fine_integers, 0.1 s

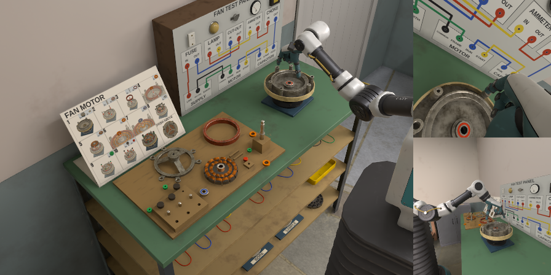R 611 -486 167, 0 0 -100, 94 -35 0, 71, tips 15 -12 123, 15 105 124, 6 43 74, -10 40 66, -21 39 60. Base. Camera 24 851 1098, 45 -59 -67, -82 -58 -4
61056,-48550,16728,-25749,-17937,-49,7142,1500,-1209,12299,1506,10546,12362,580,4320,7391,-959,4034,6584,-2135,3907,5975,0,0,0

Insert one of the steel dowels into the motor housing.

61170,-48382,16722,-25746,-17943,-7,7143,1506,-1227,12337,1513,10554,12360,577,4322,7360,-959,4053,6604,-2130,3906,5979,261,1989,599
